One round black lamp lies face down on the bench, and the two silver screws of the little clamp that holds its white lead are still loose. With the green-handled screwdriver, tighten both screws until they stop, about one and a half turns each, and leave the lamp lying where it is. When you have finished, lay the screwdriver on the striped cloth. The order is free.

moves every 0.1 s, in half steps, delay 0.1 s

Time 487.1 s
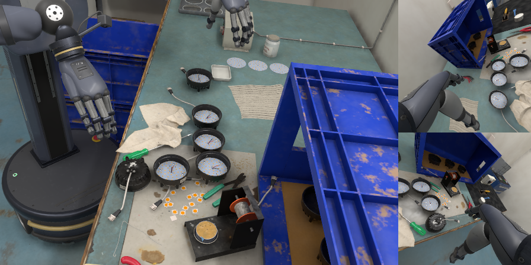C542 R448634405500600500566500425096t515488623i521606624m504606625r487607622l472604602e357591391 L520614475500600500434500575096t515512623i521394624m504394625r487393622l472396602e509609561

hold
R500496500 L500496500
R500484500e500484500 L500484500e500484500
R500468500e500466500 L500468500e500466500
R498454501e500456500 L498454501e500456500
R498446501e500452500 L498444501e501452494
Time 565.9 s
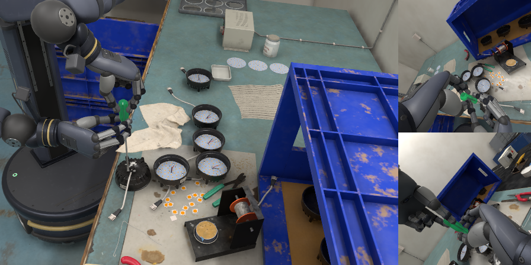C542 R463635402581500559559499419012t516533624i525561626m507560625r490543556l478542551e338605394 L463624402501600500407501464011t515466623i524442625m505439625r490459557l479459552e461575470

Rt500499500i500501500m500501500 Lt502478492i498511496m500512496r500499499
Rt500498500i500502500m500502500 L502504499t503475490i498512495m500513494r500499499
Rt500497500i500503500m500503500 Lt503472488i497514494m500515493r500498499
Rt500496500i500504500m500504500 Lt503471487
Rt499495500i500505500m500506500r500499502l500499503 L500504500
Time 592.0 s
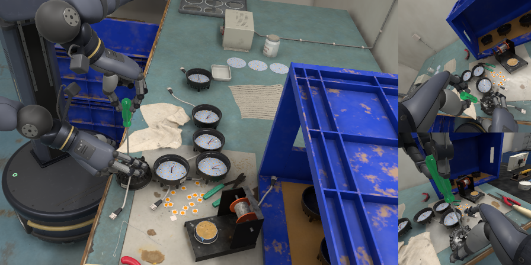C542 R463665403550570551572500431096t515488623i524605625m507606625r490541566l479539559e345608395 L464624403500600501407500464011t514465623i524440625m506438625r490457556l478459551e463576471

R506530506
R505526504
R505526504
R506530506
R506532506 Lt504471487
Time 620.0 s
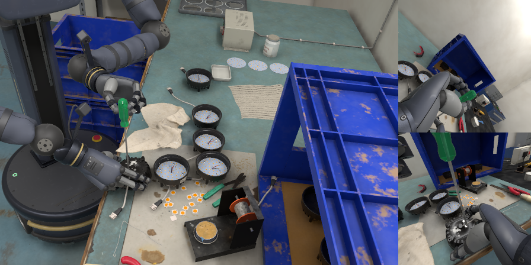C542 R465679405549571551572500431094t515492624i524601625m506601625r490540566l478539560e352611397 L463627405516498401401501484014t515469624i524440625m507440625r490457556l478458551e471639514

Rm500495500
Rt499505500i500495500m500495500 Li497518493m498516492
Rt499502500i500499500m500499500
Rt500512502i500495501m500495500r500500499l500500499
Rt501524501i499489501m500489500r500500497l500500497
Rt502533499i499485501m500484499l501500497
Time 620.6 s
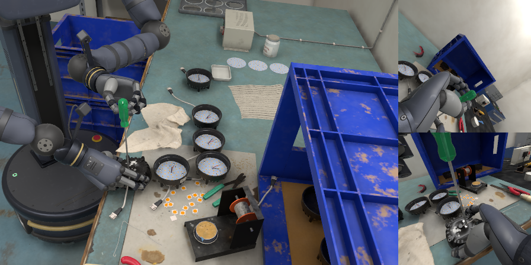C542 R465679405549571551572500431085t515497624i524596625m506598625r490540566l478539559e352611397 L463627405516498401401501484014t514469624i524440625m506440625r490457556l478458551e471639514

Rr500500497
Ri499485501m500483499r500500497l501501498
Rl501500498
Rr500500497l500500498
Ri498485501r500500497l500500498
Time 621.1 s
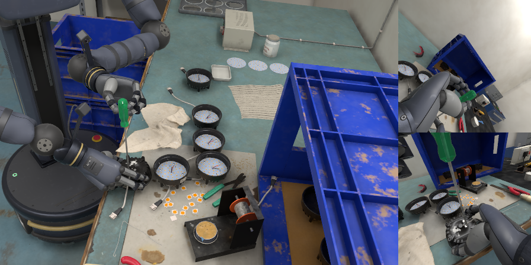C542 R465679405549571551572500431080t516500625i524594626m506597625r490540560l479540555e352610397 L463627405516498401401501484014t514469624i524440625m506440625r490457556l478458551e471639514

hold
Rr500501498l500501498
Rt500515501i499492501m500492500r500500499l500500499
Rt501500500i501500500m500500501r500500501l500500501
Rt500499500i500502500m500502500
Rt500498500i500503500m500503500
Rt500497500i500504500m500504499
Rt500495500i500506500m500506500r500500502l500500501
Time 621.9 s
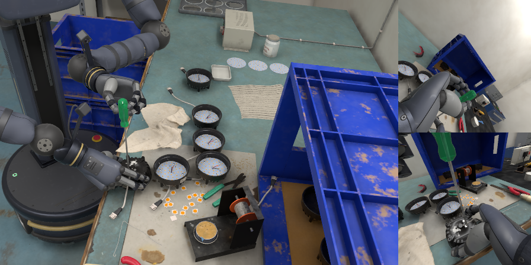C542 R465679405549571551572500431088t516497625i525598626m506600625r490540559l478540554e352611397 L463627405516498401401501484014t514469624i524440625m506440625r490457556l478458551e471639514

Rt500494499i499504500m500503500l501499503
Rt499496499i499503499l501498503
Ri499500500r500500502l501498503
Rr500500502l500500502 Li496518492m499517491
R499490498l500500502
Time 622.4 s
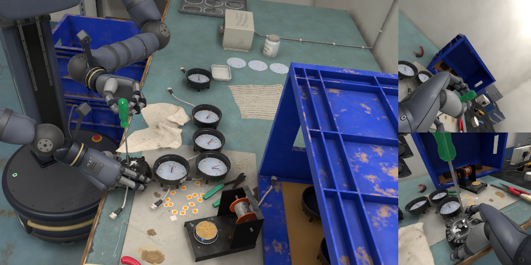C542 R465679405549571551572500431096t515491624i524603625m506604625r491540562l479538558e352611397 L463627405516498401401501484014t514469624i524440625m506440625r490457556l478458551e471639514

R498474497r500500502
R496460493501502502500r500500502l500500501
R495456492
R495458492t500511501i500492500m500492500r499501502
R497460488t500515501i500488500m500488500
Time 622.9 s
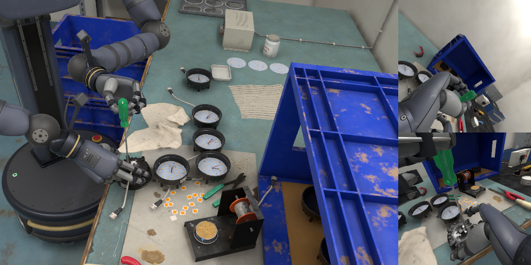C542 R464669404549571550571500430094t515493624i524601626m506602625r490540565l479539559e349605394 L463627405516498401401502484014t514469623i522440625m506440625r490457556l478458551e471639514

R497470488i500489500m500488500
Rt500511500i500490500m500488500
Rt500512500i500489500m500488500
Rt500512500i500489500m500488500
Rt500504500i500490500m500489500
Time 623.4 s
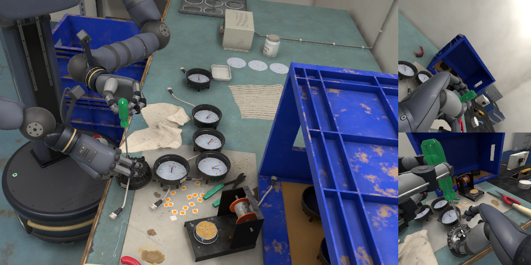C542 R463666402549571551572500430053t515514625i524582626m506582625r490540566l479539559e349601393 L463627405516498401401502484014t514469623i522440625m506440625r490457556l478458551e471639514

Rt500502500i500495500m500495500
Rt500502500i500496500m500496500
hold
Rt500501500i500497500
Rt500506499i500495499m500496499r500500498l500501499 Li499517493
Rt500507500i500494500m500495500r501500500l501500500
R499500498t500510500i500494500m500495500
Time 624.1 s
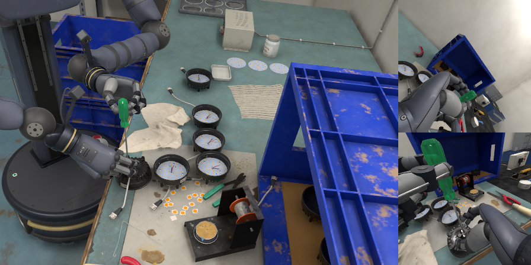C542 R463666402549571551572500430036t515521624i523571625m506573625r490540565l478539559e349601393 L463627405516498401401502484014t514469623i523440625m506440625r490457556l478458551e471639514

Rt500504500i500496500m500496500r500500501l500500501
Rt500504500i500496500m500495500
Rm500499500
Rt500507498i500496499m500497499r500500498l500500499
Rt500504500i500495500m500495500r500499500l501500500
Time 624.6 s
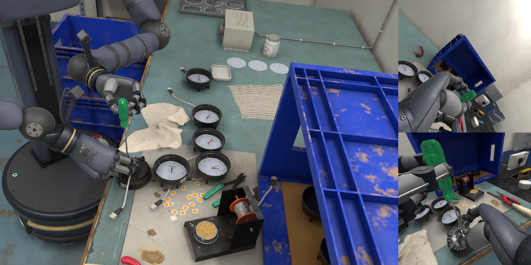C542 R463666402549571551572500430025t515527624i523566626m506568625r490540566l478539560e348601393 L463627405516498401401501484014t514469624i524440625m506440625r490457556l478458551e471639514

Rt500504500i500495500m500496500r500500501
Rm500496501r500500501
Rt500503500i500495500m500496500
Rt500504500i500495500m500495500
Ri500495500m500495500
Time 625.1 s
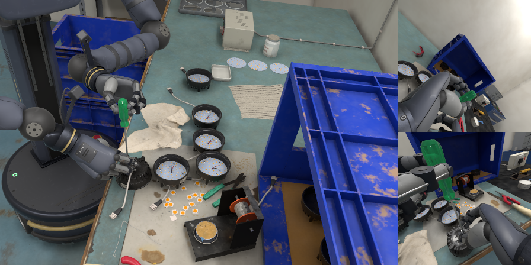C542 R463666402549571551572500430011t515533624i524558626m506560625r490540566l479539560e348601393 L463627405516498401401501484014t514469624i524440625m506440625r490457556l478458551e471639514

Rt500504500i500495500m500495500
Rt499504500i500495500m500495500
Rt499504500i500495500m500495500
Rt500504500m500495500
Rt500504500m500496500
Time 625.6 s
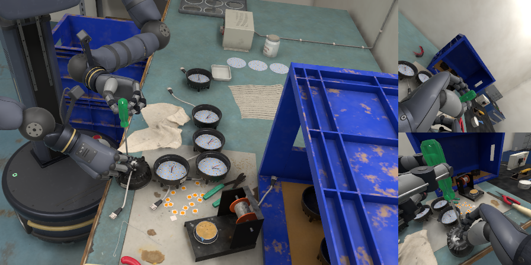C542 R463666402549571551572500430000t515538624i524553626m506554625r490540566l479539560e348601393 L463627405516498401401501484014t514469624i524440625m506440625r490457556l478458551e471639514

Rt500501499i500498499m500499499
Rt501505498i499496498m500498498r500500499l500500499
Rt501509496i498494497m500496497r500500497l500500497
Rt501511496m499495497
Ri498494498r500500497
Rr500500497l501501497
Rt501506498i499496499m500497499
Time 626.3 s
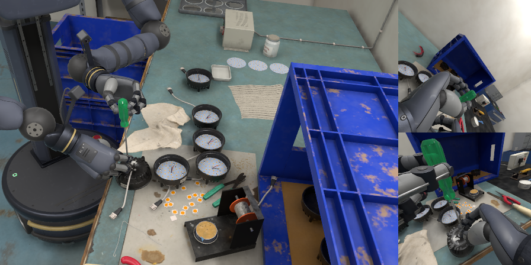C542 R463666402549571551572500430000t515540624i523551625m506553625r490540563l479539557e348601393 L463627405516498401401501484014t514469624i524440625m506440625r490457556l478458551e471639514

Rr500500497
Rr500500497l500500498
Rl500500498
hold
Rr500501498l500501498
hold
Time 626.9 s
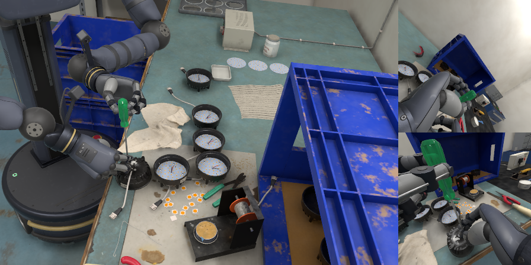C542 R463666402549571551572500430000t515540624i523551626m506553625r490540558l479541552e348601393 L463627405516498401401501484014t514469624i524440625m506440625r490457556l478458551e471639514

hold
Rr499502499 L503504501
L503502501
R500500500 Lt503467486
R498500501
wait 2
Rt501507498i499495498m500496498 L502506499
Rt501509498i499494498l500501500 L502508499
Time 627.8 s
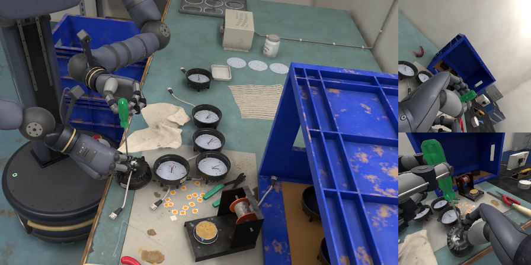C542 R463666402549571551572500430000t515540624i524551626m506553625r490542557l478541551e348601393 L463627404516498401401501484014t514470624i524440625m506440625r490457556l478458551e471639514

Rt501509497m500495498r500501499 L503508501
R501500502
R501500502i498493497
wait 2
L503504501
L503500501
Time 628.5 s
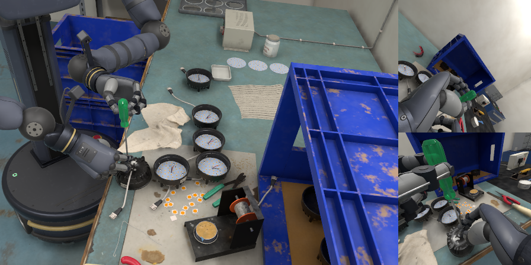C542 R463666402549571550571500430000t515540624i524551625m507553625r490543556l478542551e348601393 L463627404515498401401501484014t515470624i524440625m506440625r490457556l478458551e471639514

hold
R499500503
hold
hold
hold
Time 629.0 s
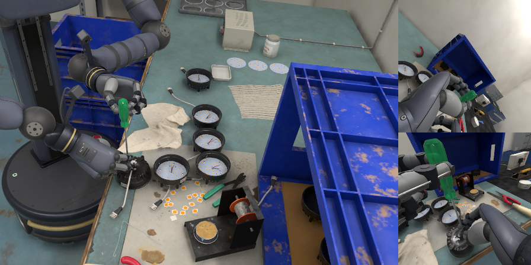C542 R463666402549571551572500430000t515540624i524551625m507553625r490543556l478542551e348601393 L464627404516498401401501484014t514470624i524440625m506440625r490457556l478458551e471639514

L500500500
R500498500 L500498500
R499498503
hold
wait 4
R499498503
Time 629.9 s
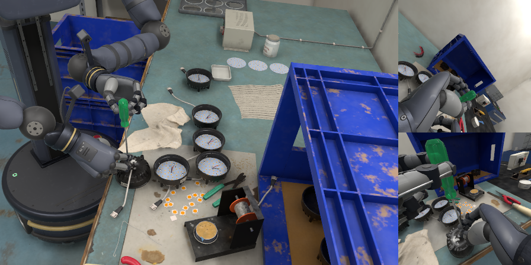C542 R463665403549571551572501430000t515540624i524551625m506552625r490543556l478542551e348601393 L464627404516499401401501484014t514470624i524440625m506440624r490457556l478458551e471639514

Re502496499
hold
R500498500
hold
hold
L501506502
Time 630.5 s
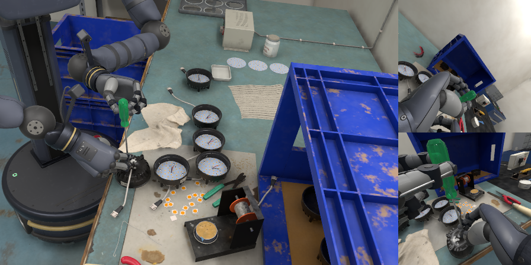C542 R463665403549571551572501430000t515540624i524551625m506552625r490543556l478542551e348601393 L464627404516499401401501484014t514470624i524440625m506440624r490457556l478458551e471639514

R500500500t501507498i499496499m499497498 L501510502
Rt501503499i500499499m500499499
Rt500499500i500501500m500501500 L500508500
Rt500498500i500502500m501502500
Rt500497500i500503500m500504500
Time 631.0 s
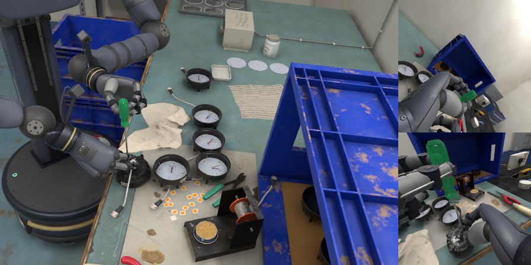C542 R463665403549571551572500430000t514539624i525552625m506553625r490543556l478542551e348601393 L464627404516498401401502484014t515470624i524440625m506440624r490457556l478458551e471640514

Rt500496500i500504500m500505500
Rt500488500i500515500m500514500r500498503l501498503
Rt501480500i500517500m500519500r500499503l500499503
Rt501474500i500525500m500525500r500498507l501498505 Lt502466485m499516492
Rt500474500i499525500m500523500r500500504l500499503
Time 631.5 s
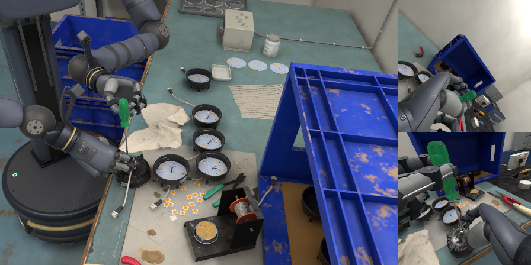C542 R463665403549571551572500430023t514528624i524564625m507566625r490542558l478541553e348601393 L464627405516498401401502484014t515470624i524440625m506440624r490457556l478458551e471640514

Rt500484500i499520500m500517500r500499503
Rt500492500r500500502l500500502
Rr500500502 Li497517493m501517492
Rr500500502
Rr500500502l501500502
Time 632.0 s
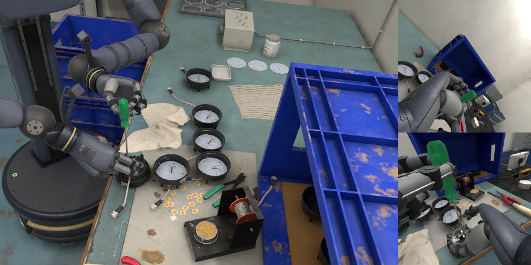C542 R463665403549571551572500430072t515503624i524590626m507590625r490541563l478540557e348601393 L464627405516498401401502484014t515470624i524440625m505440624r490457556l478458551e471640514

Lt501466485m498514494
Rr500499501
Rr500499501l500499501
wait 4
R502502499
hold
hold
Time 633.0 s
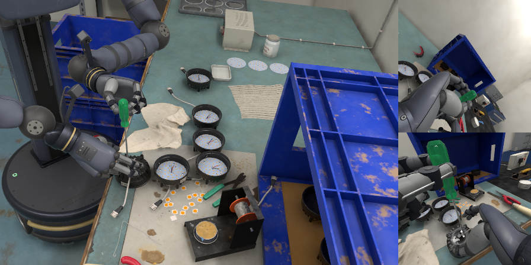C542 R463665403549571551572500430073t515503624i524591626m507591625r490540566l478539560e348601393 L464627404516498401401501484014t515470624i524440625m508440625r490457556l478458551e471640514

hold
R502504503500498500500t500492500i500508500m500508500 L502506503m498515493
R502508506499496498500t500485499i500515499m500516500 L502506506
R503512508499494498500 L503506508
R503512508500494500500 L502506506
R504514507 L502506503
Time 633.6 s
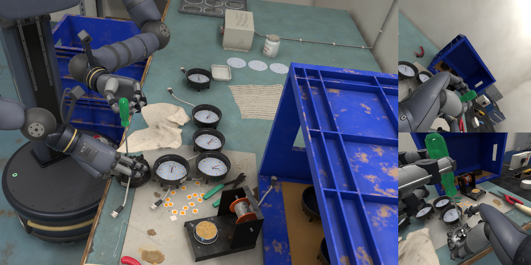C542 R463667404548571552573500432096t515490624i524604625m507604625r490540566l478539560e349601393 L464627405516498401401501484014t515470624i524440625m508440625r490457556l478458551e471640515

R504522507
R504528507
R505530504
R505534504
R505532504
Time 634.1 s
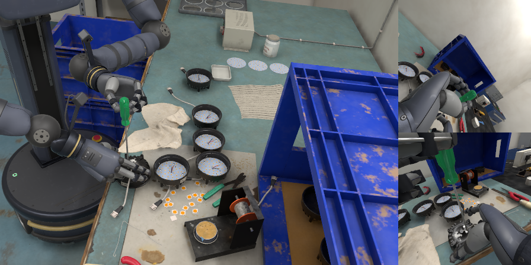C542 R464673406547571552574500433096t515488623i524606624m507606625r490540566l478539560e352604394 L464628406516498401401501484014t515470624i524440625m508440625r490457556l478458551e471640515

R504526502
R502518499
R501512502
hold
R502500499
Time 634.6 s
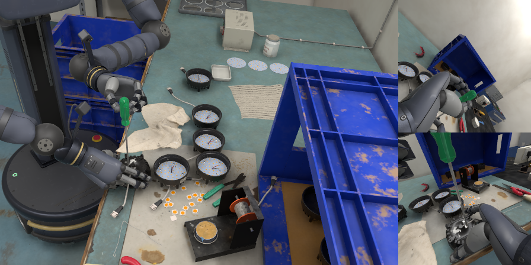C542 R465679406547571552574500433096t515488623i524606624m507606625r490540566l478539560e353608396 L464628406516498401401501484014t515470624i524440625m508440625r490457556l478458551e471640515

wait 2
Rt500508501i500496501m500495500
Rt500509501i500495501
Ri500495501m500494500
Rt500506500i500495500m500494500
Rt500501500i500495500m500494500
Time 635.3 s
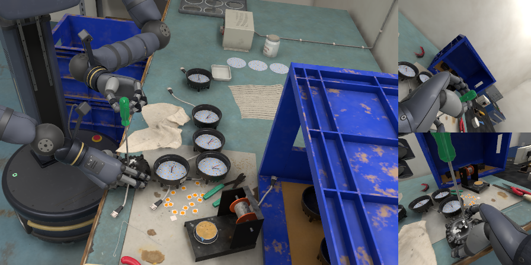C542 R465679406547571552574500433090t515496624i524600626m507601625r490540566l478539560e354608396 L464628406516498401401501484014t515470624i524440625m508440625r490457556l478458551e471640515

Rm500494500
Ri500496500m500499501
Ri500495500
hold
Rt500514502m500493500r500500499l501500499
Rt501527501i499491501m500487499r500500497l501500497
Rt501537498i499485501m499482498
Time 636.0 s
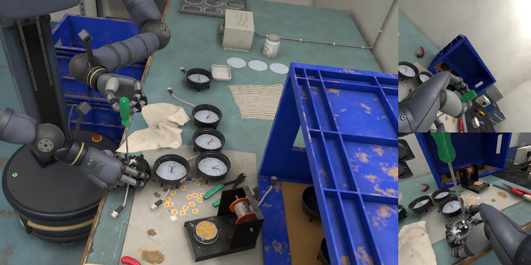C542 R465679406547571552574500433082t515498624i524594625m507597626r490540566l479539560e354608396 L464628406516498401401501484014t515470624i524440625m508440625r490457556l478458551e471640515

Rt501535498r500500497
Ri499484500m500481498r500500497l501500497
Rt499532497 Lt501466484i497516494m498515492
Rr500500497
Rt498533497r500500497l500500498
hold
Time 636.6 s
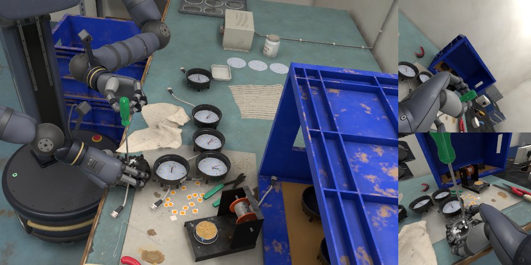C542 R465678406547571553574500433078t517501625i524592625m506596625r490540559l479539554e354607396 L464628406516498401401501484014t516469624i524440625m508440625r490457556l478458551e471640515

hold
Rr500501498l500501498 L500508500
L502510499500502500500
L504510499500514500500e511502524
L507510500502528499500e524502544
Rt497533498r499501499l500501499 L508510502503536501500e530500552
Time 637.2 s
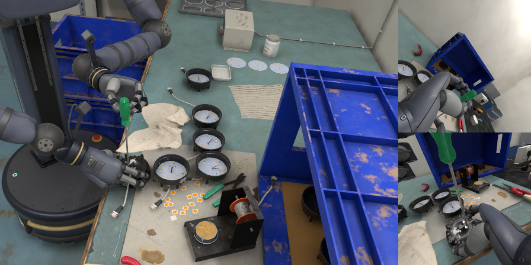C542 R465678406547571553574500433078t516501625i524592625m506596625r490540557l479540552e354607396 L464628406509497400400501491014t516469624i525440625m509440625r490457556l478458551e472640517

L508510502503536501500e530498552
L507510500503536501500e527494549
R500504500i499485501r500502499l500501500 L506510498502536499500e524492544
L508510497502536499500e522492541
L506510498503534501500e520492535
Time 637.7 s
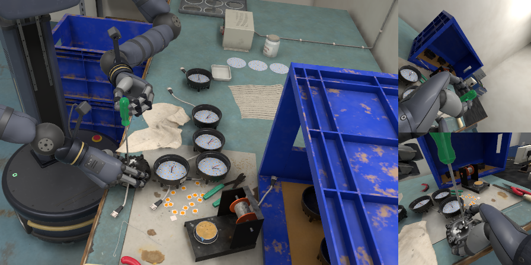C542 R465678406547571553574500433078t516501625i524592626m506596625r490542556l478541551e354607396 L464628406477497403403502523014t516470624i525441625m508441624r490457556l478458551e479639529

L504510499503524501500
Lt500465484i497514494m497513495
hold
hold
Rt496532497m501482498 L503510498500516500500e505496511
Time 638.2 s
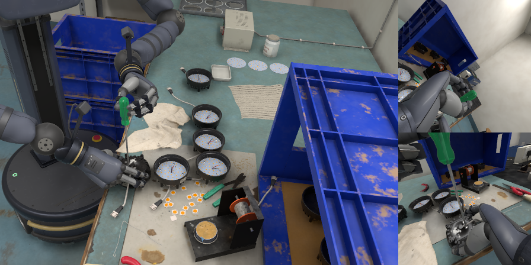C542 R465678406547571553574500433078t516501625i524592626m506596625r490543556l478542551e354608396 L464628406465498406406502535013t516470624i524442625m507442624r490457556l478458551e482637533

L505510497500530500500e512490518
L508512497503536501500e518488517
L508512497503538501500e517488511
L507512496503538501500e515486505
L507512496502538499500
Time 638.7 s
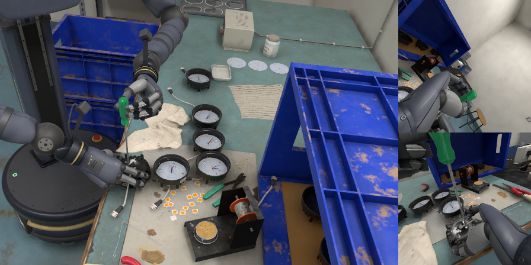C542 R465678406547571553574501433078t516501625i524592626m506596625r490543556l478542551e354608396 L464628405442497419419502558013t516471624i524442624m506442624r490457556l478458551e485635536

L507512496502538499500
L507510496503536501500
L506510498503522501500t500464483i497512496
L503510501502510499500
hold
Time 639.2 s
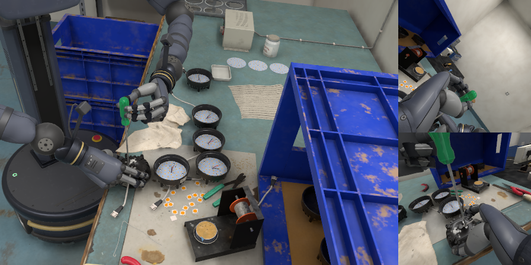C542 R465678406547571553574501433078t516501625i524592626m506596625r490543556l478542551e354608396 L465628405423497436436501577013t516471624i524442624m506442624r490457556l478458551e489630533

hold
L502512499e504496499
L502514499502504499500e505494497
Rt495532497i499484500 L502514496503516501500e513482487
L504514495503530501500e518468473
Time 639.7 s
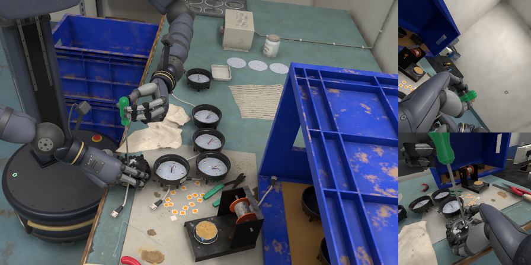C542 R465678406547571553574501433078t516501625i524592626m506596625r490543556l478542551e354608396 L465628405422498438438502578013t516471624i523442625m506442623r490457556l478458551e490629533

L506514494502536499500e521460462
L504514492502538499500e518458455
L504512492503538501500e513460446
L506512494502538499500e503464443
L503512493502538499500
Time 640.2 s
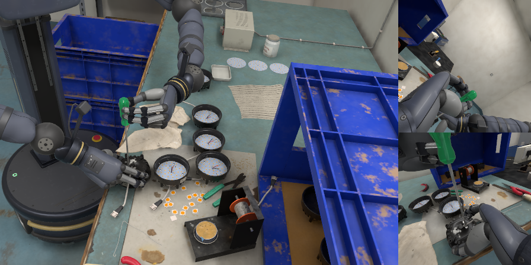C542 R465678406547571553574501433078t516501625i524592626m506596625r490543556l478542551e354608396 L465628404406497465465501594013t516471624i523442625m506443623r490457556l478458551e495620523

L501512494502536499500
L501512497502524499500t499463482m499511496
hold
hold
hold
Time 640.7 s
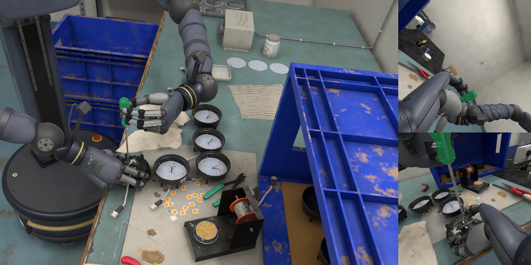C542 R465678406547571553574501433078t516501625i524592626m506596625r490543556l478542551e354608396 L465628404401497483483502599013t515471624i523442625m506442623r490457556l478458551e493615511

Rt494532497 L501514497502518499500
L500514493502532499500
L499514491502538499500
L500514493502532499500
L498512501502522499500
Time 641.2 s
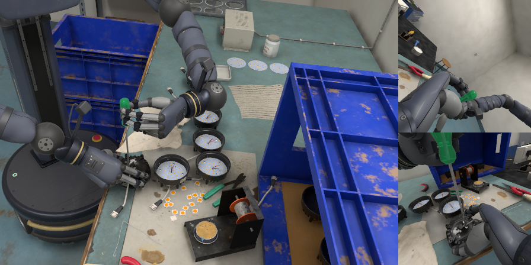C542 R465678406547571553574501433078t516501625i524592626m506596625r490543556l478542551e354608396 L465628403400497503503502600013t515471624i523442625m506442623r490457556l478458551e486611498

L496512505502512499500
L499512506
hold
hold
R500504500499496498500
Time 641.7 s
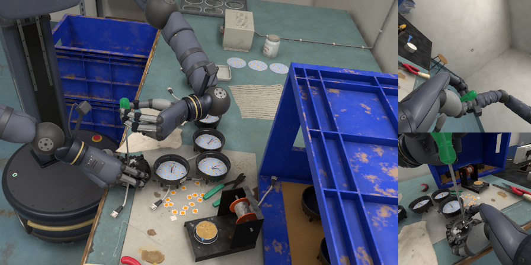C542 R465678406547571553574501433078t516501625i524592626m506596625r490543556l478542551e354608396 L465628403400497509509502600013t515471624i523442625m506442623r490457556l478458551e477607487

R501504502499490498500
R503504501499482498500 Lt498463482m500510496
R503504501497476499500
R502504499497476499500
R499504498 Lm499509498
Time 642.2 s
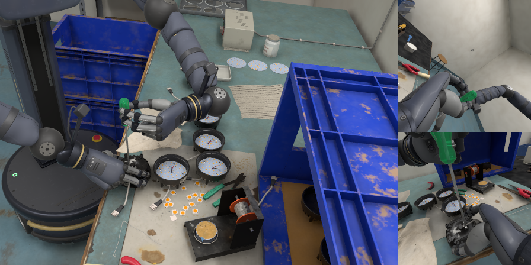C542 R465678407541571558582500443077t517501625i524592626m506595625r490543556l478542551e365594394 L465628403400497509509502600013t515471624i523442625m508443623r490457556l478458551e477607487

Rt491531497m502482499
hold
hold
R500504500497486499500
R500504500497476499500e544478509
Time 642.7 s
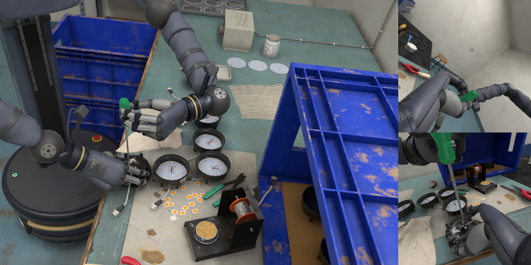C542 R465678407539571559584500445077t517502625i524592626m506595625r490543556l478542551e368592394 L465628403400497509509502600014t515471624i523442625m508442624r490457556l478458551e477607487

R500504500499474498500t490531497m502482499
R499504498500476500500e531492511
R497504499498482501500
R497504499
Rt489531497m502483499
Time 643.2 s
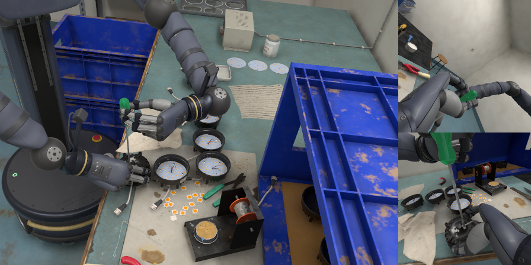C542 R465678407530571564590501457076t517502625i524592626m506595625r490543556l478542551e374589396 L465628403400497509509502600014t515471624i523442625m508442624r490457556l478458551e477607487

hold
hold
R499504498499486498500
R499504498499478498500e520512508
R501504497499474498500t488530497
R501504497499474498500e515518512
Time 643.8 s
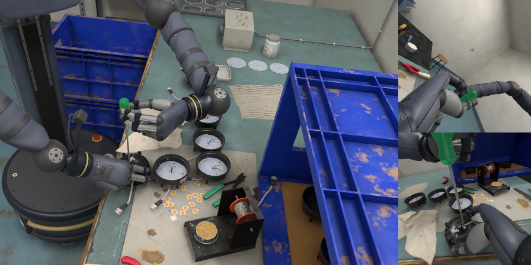C542 R465678407524571566594501465076t517502625i524592626m506595625r490543556l478542551e377590398 L465628403400497509509502600014t515471624i523442625m507442624r490457556l478458551e477607487

hold
R499506498499490498500t487531496
hold
hold
hold
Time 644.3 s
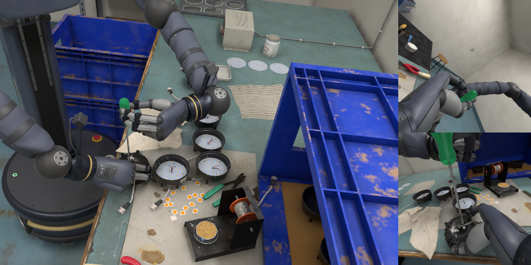C542 R465678407519571568596501472076t517502625i524592626m506595625r490543556l478542551e378591399 L465628403400497509509501600014t515471624i523442625m507442624r490457556l478458551e477607487

hold
R501506494499484498500 Li498512496m498508497
R502506492499472498500e525530520
R503506491499466498500
R503506491499468498500t486531496m503484499e530546531
